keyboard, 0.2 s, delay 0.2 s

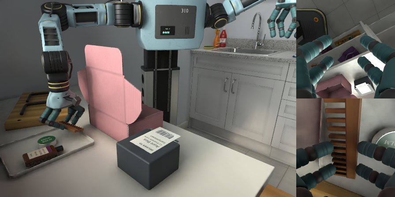R -277 319 608, 0 100 0, -55 0 -84, 27, tips 19 -22 108, 19 21 108, -19 21 108, -19 -22 109. L 454 17 705, 0 100 0, 24 0 -97, 39, tips 19 28 131, 19 -28 131, -19 -28 131, -19 28 131. Base. Camera 348, 0 33 94, 100 0 0

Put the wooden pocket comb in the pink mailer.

R> a1 r32 s2 e1 x15
